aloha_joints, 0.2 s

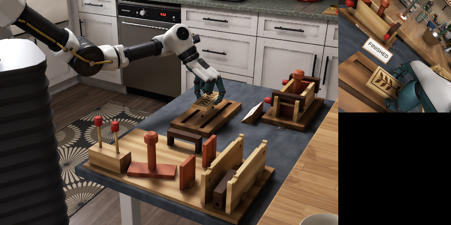R joints 40 -9 52 -41 -76 66, 620 -225 80, -1 0 -100, 54 -84 0, 48, tips 15 17 124, 23 80 125, 6 79 125, -10 43 56, -22 42 51. Torso joints 457. Base. Camera -92 -1276 638, 43 79 -43, 88 -48 -1
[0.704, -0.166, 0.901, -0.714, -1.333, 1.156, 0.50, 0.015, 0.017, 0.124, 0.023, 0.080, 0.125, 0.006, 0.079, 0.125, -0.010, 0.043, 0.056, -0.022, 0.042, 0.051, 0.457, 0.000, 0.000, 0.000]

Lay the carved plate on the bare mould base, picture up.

[0.762, -0.181, 0.706, -0.768, -1.257, 1.301, 0.35, 0.016, 0.031, 0.122, 0.023, 0.073, 0.124, 0.007, 0.071, 0.123, -0.010, 0.044, 0.055, -0.021, 0.041, 0.051, 0.457, 0.000, 0.000, 0.000]
